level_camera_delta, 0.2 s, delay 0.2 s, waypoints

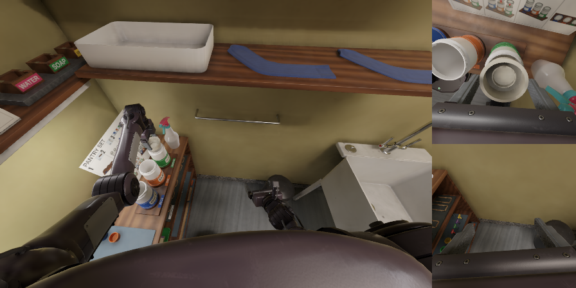R 199 664 258, -10 62 78, 99 0 12, 104. L -354 626 491, 0 100 0, -1 0 100, 84. Base. Head -7 53. Camera 1649, 0 80 60, 100 0 0

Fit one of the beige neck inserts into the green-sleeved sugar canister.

R499499499500500501500 L500517500500500500497 B500500500
